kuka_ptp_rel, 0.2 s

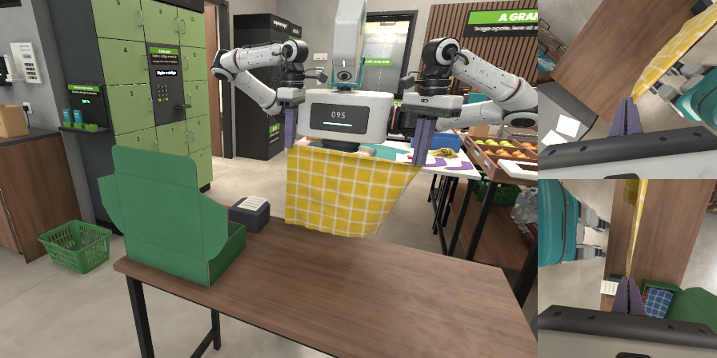R joints 127 30 -94 104 124 -96 162, 367 -96 336, 0 0 -100, 100 5 0, 2. L joints 116 57 -81 112 116 -114 -156, 360 264 336, 0 2 -100, -60 -80 -2, 2. Torso joints 402. Base. Camera 1186 205 558, -85 -38 -36, -42 91 2

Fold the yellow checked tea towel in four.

R: GRIP(2.1)
L: GRIP(2.4)
